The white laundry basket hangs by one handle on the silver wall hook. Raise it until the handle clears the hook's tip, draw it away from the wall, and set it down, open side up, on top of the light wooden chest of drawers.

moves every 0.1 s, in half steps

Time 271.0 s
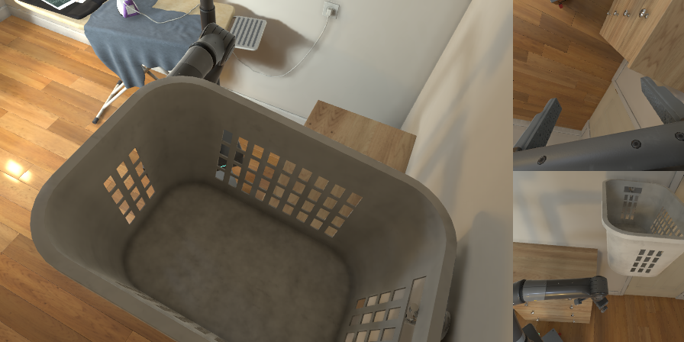C556 R450720389514599491596489525110e473678488

R500500500500500500460
R499498498498498501460
R496494498497498502460
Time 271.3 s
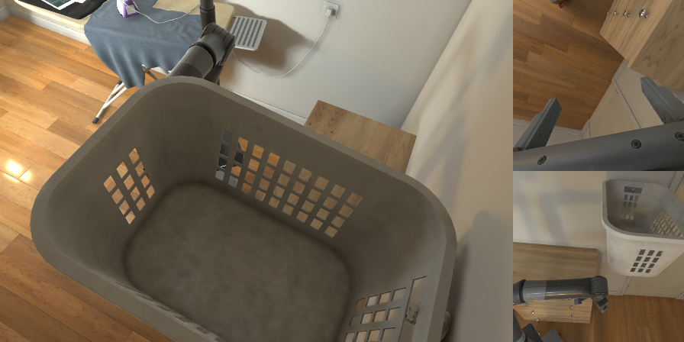C556 R450720389514599491596489525110e473678489

R493486495492496502500
R490480492489492504500
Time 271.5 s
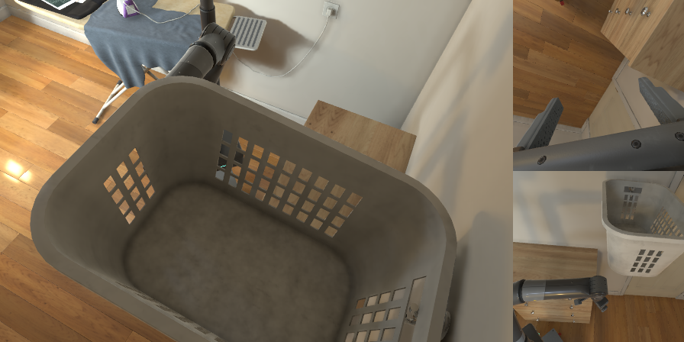C556 R449720389513599489596490526105e473678489

R486472487483488507460
R483466482479484508465
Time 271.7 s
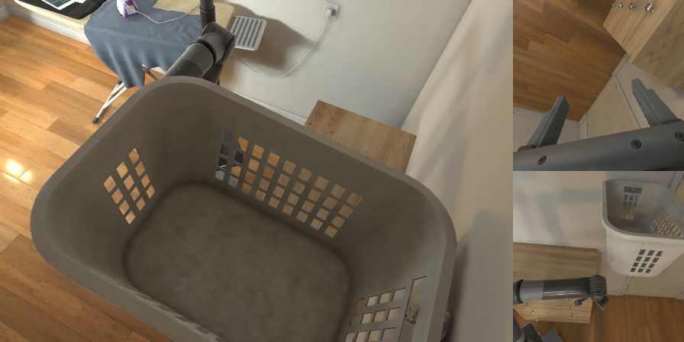C556 R448716387511598484595494532082e473678490

R477460481476482510500
R475454477472480512500
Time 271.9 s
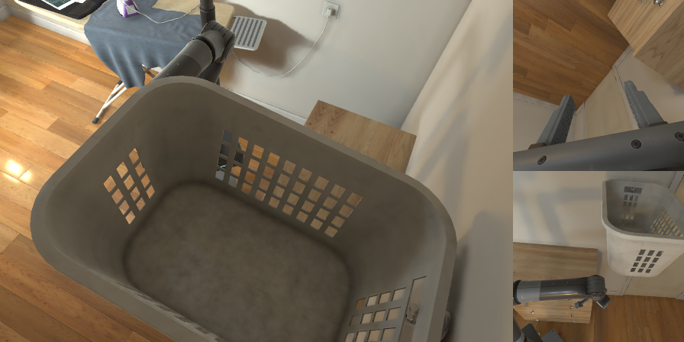C556 R445712385510597476593500538064e472678492

R474450476469480511500
R474448476468480512500
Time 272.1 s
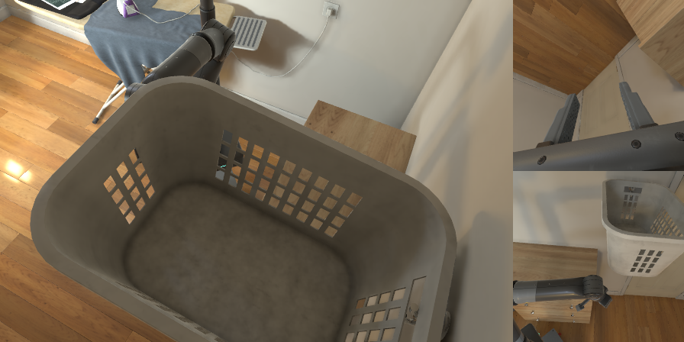C556 R443707383508594466589509544056e472678493

R473444474469480514500
R473434474469478514500e493498509
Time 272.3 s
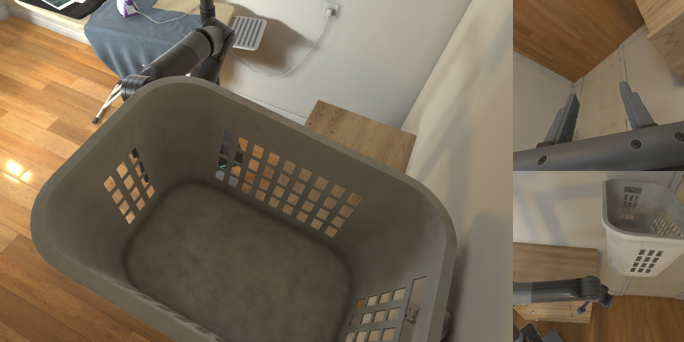C556 R440701380506590456585518549056e472678495

R468428473470478513500
R469424472469480514500
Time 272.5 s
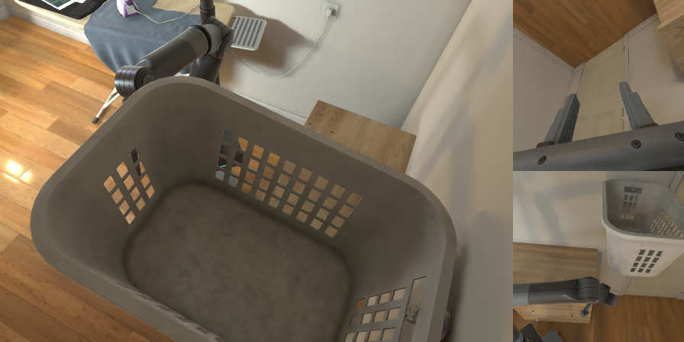C556 R437694377506585447580528553056e470677496

R469420472469480514500
R473418474470480515500
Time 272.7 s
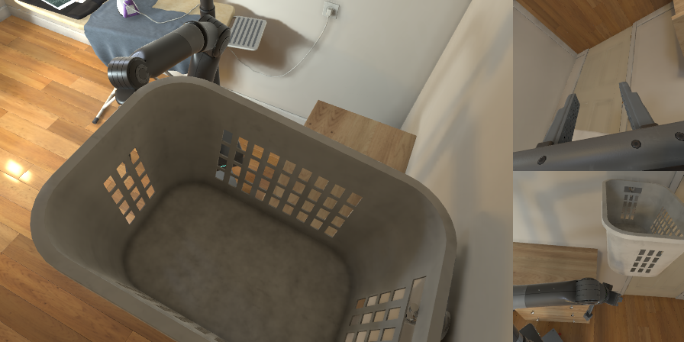C556 R435688375506580441576535555056e467676496

R471414475470480515500
R476412475470478515500
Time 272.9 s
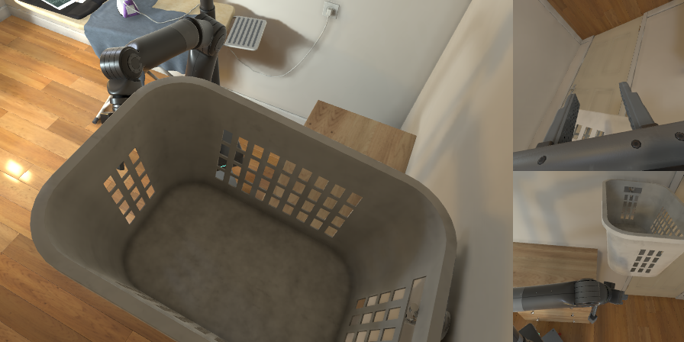C556 R431677372506572431568548556056e464675497

R476408475471478514500e464492491
R480406477471478514500e465492488
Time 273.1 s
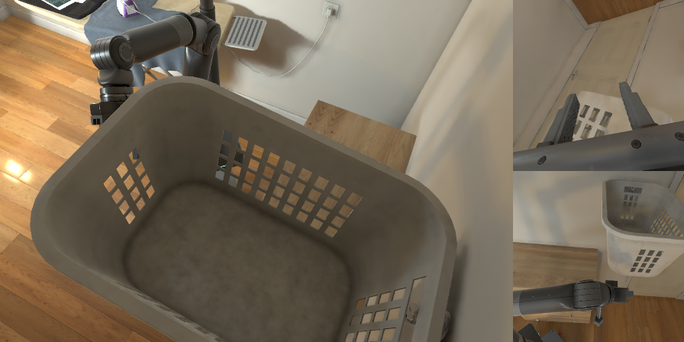C556 R429667369508565425560557556056e460674496

R483404480472478516500
R485404483472476516500
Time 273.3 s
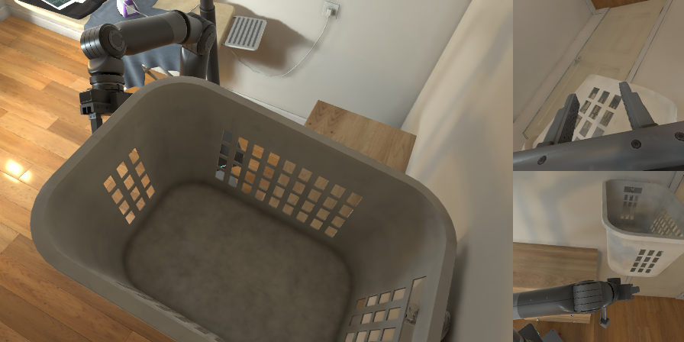C556 R427657367511558419552566554056e456673494

R489402485472476516500
R493400488472476516500
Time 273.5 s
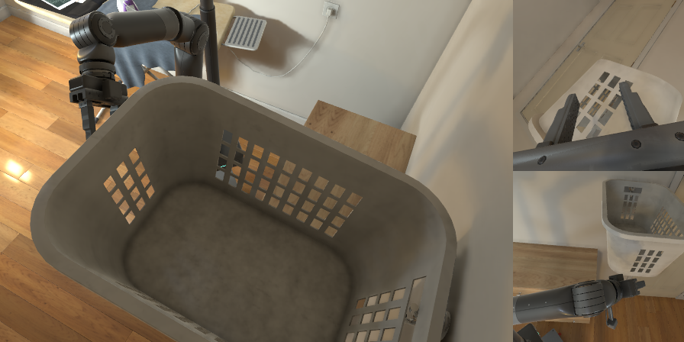C556 R426647366515551415544574552056e450672493

R499400491474474515500
R501400495474474515500
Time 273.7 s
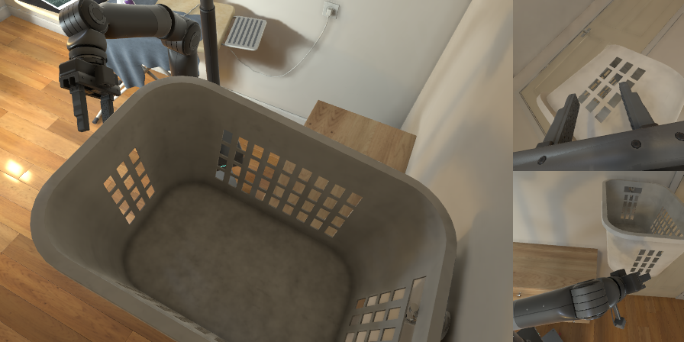C556 R425637365520544412534580548056e444672490

R507400500474472515500
R516400507476472514500
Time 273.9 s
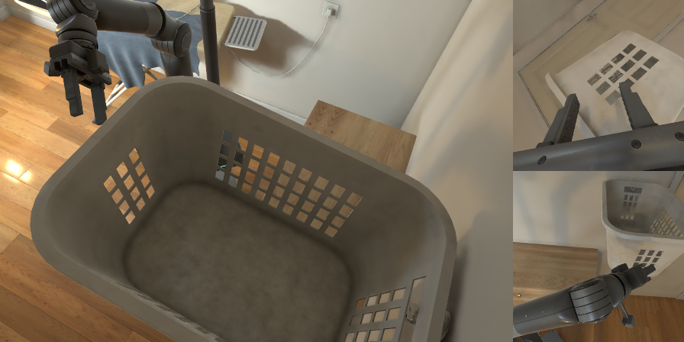C556 R426626365526537411525586544056e438672487

R521402513476472514500
R530406520476470514500
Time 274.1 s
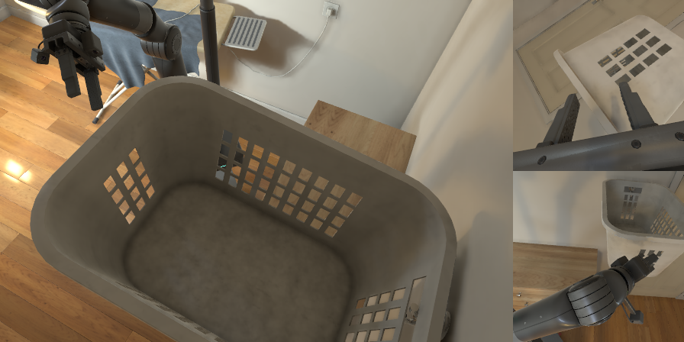C556 R428616366533532411516591538056e431672482

R536420537478470513500
R540442556478470513500
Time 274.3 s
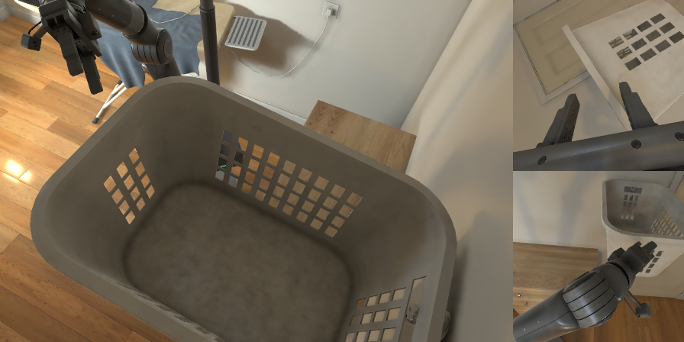C556 R430609368539528412510594534056e426673477

R543474565479470512500
R534512554483474510500
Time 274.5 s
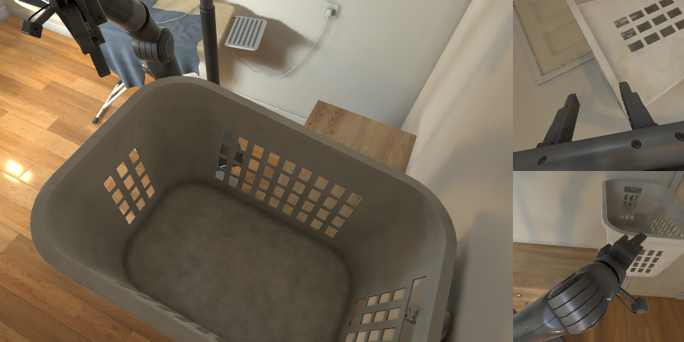C556 R436604377549522415500597525056e429673481

R530532543483478507500
R536534525485480506500
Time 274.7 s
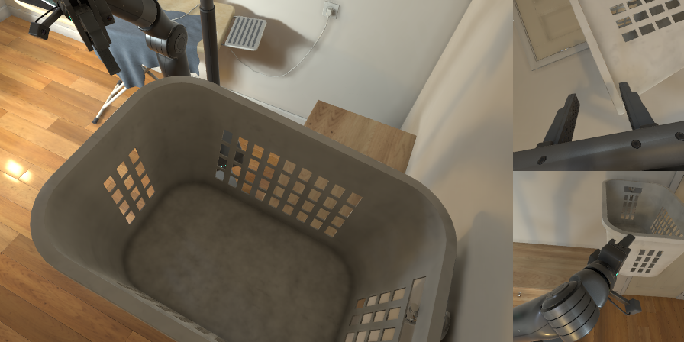C556 R438607380553520418496598521056e438672488

R540526509485480506500
R539512491490482506500
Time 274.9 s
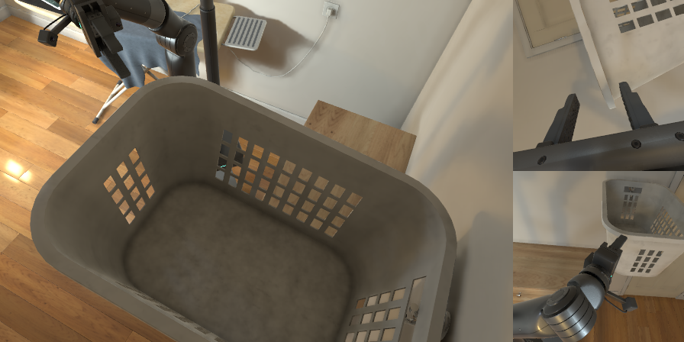C556 R443611382560516421492599514056e444672490

R532498484491486505500
R520494483495490503500
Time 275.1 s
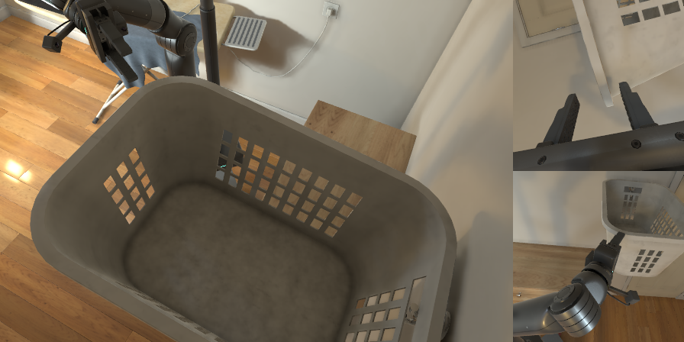C556 R446611381563515423490599511056e442672490

R515492489497494502500
R506496494498498501500
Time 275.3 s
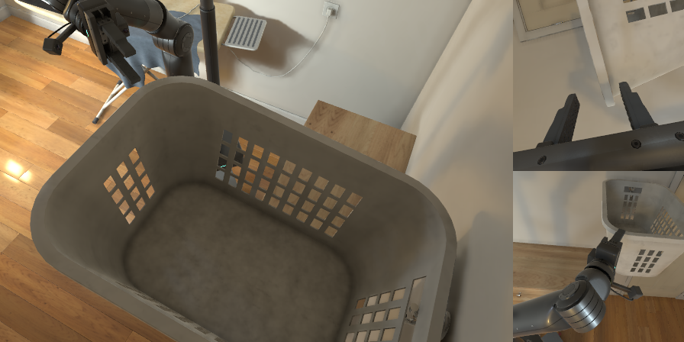C556 R448610379565514425488599509056e440672488

hold
hold
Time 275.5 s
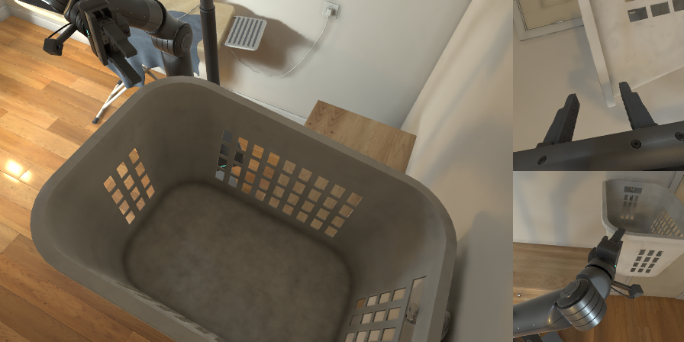C556 R448610379565514425488599508056e440672488

hold
R504500495
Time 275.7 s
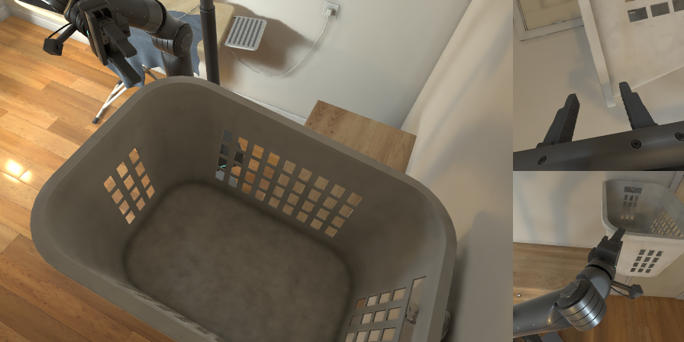C556 R448610379565514425488599508056e440672488

R510502489
R519508482
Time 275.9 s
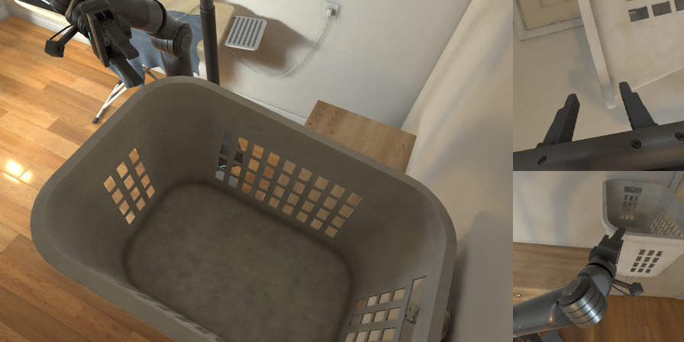C556 R450610378565514425488599508056e440672488

R526512478
R532514472
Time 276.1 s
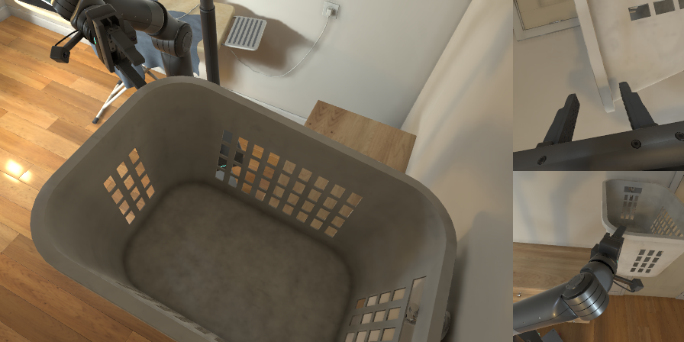C556 R452612376565514426488599508056e440672488

R533512469
R528508472
